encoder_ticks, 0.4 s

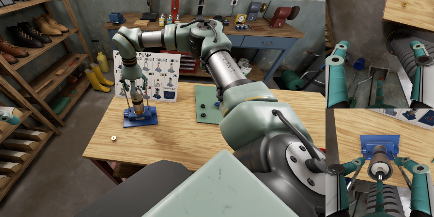R joints 100 33 -106 78 -109 98 -19, 583 -221 206, -1 1 -100, -84 -54 0, 76, tips 0 -46 146, 40 23 146, -40 23 146. L joints 119 44 -93 106 -109 125 -70, 438 216 395, 0 0 -100, 0 -100 0, 142, tips 0 82 147, 71 -41 147, -71 -41 147. Torso joints 427. Base. Head -35 48. Camera 92 -45 640, 55 -38 -74, -57 -82 0
3190,2423,838,2940,813,3160,1829,76,0,-46,146,40,23,146,-40,23,146,3406,2545,990,3253,810,3474,1251,142,0,82,147,71,-41,147,-71,-41,147,427,0,0,2048,1653,2593

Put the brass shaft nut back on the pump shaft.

3260,2417,833,2926,835,3226,1785,52,0,-34,146,30,17,146,-29,17,146,3406,2546,990,3253,810,3474,1251,142,0,82,147,71,-41,147,-71,-41,147,427,0,0,2048,1653,2593
